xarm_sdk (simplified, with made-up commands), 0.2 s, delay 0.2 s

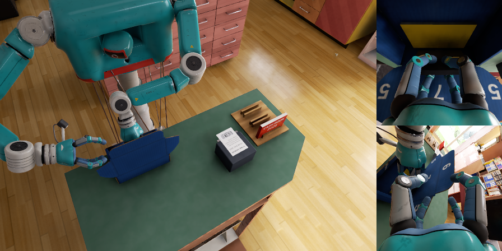R 481 -203 232, 12 94 -33, 99 -10 9, 60, tips 0 -37 123, 36 0 123, 0 37 123, -36 0 123. L 454 -93 85, 50 1 -86, -63 69 -36, 14, tips 0 15 122, 16 0 123, 0 -12 123, -12 0 122. Base. Camera 955 -132 918, -53 26 -81, 43 90 1
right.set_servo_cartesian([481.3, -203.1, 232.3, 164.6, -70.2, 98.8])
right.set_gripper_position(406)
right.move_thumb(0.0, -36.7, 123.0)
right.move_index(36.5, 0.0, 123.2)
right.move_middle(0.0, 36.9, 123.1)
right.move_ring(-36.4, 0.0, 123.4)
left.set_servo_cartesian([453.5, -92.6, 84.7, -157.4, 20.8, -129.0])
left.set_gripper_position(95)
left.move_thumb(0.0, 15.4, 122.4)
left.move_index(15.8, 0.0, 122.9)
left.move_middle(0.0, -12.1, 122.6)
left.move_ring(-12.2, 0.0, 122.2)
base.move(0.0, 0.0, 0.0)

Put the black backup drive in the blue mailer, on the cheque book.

right.set_servo_cartesian([480.8, -202.9, 232.7, 164.5, -70.1, 98.9])
right.set_gripper_position(408)
right.move_thumb(0.0, -36.9, 123.1)
right.move_index(36.8, 0.0, 123.3)
right.move_middle(0.0, 37.7, 123.3)
right.move_ring(-36.9, 0.0, 123.7)
left.set_servo_cartesian([458.2, -92.3, 68.6, -157.4, 20.8, -129.5])
left.set_gripper_position(3)
left.move_thumb(1.0, 0.4, 113.4)
left.move_index(-8.2, 2.0, 107.9)
left.move_middle(3.0, 8.9, 108.6)
left.move_ring(10.8, 2.0, 107.2)
base.move(0.2, 0.0, 0.0)
